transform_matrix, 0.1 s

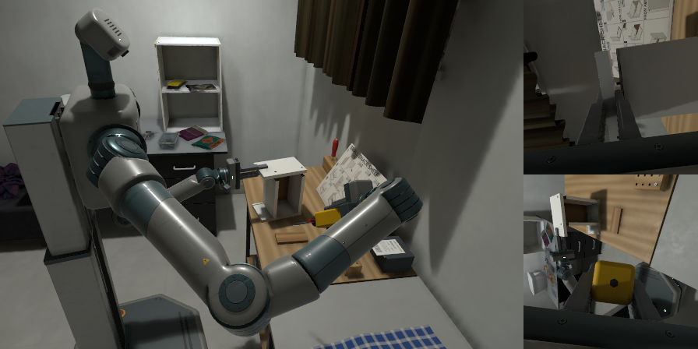R 569 -408 393, 0 72 -69, -15 -69 -71, 42. L 613 167 231, 100 1 1, 1 -1 -100, 16. Base. Camera 133 -974 909, 33 80 -50, 93 -36 4
right matrix: 0.989 -0.145 0.002 0.569 -0.102 -0.686 0.720 -0.408 -0.103 -0.713 -0.694 0.393; gripper: 0.042
left matrix: 0.009 0.008 1.000 0.613 -1.000 -0.005 0.009 0.167 0.005 -1.000 0.008 0.231; gripper: 0.016
base: 0.000 0.000 0.000

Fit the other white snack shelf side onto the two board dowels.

right matrix: 0.989 -0.145 0.002 0.568 -0.102 -0.686 0.720 -0.408 -0.103 -0.713 -0.693 0.394; gripper: 0.032
left matrix: 0.009 0.010 1.000 0.612 -1.000 -0.005 0.009 0.167 0.005 -1.000 0.010 0.228; gripper: 0.000
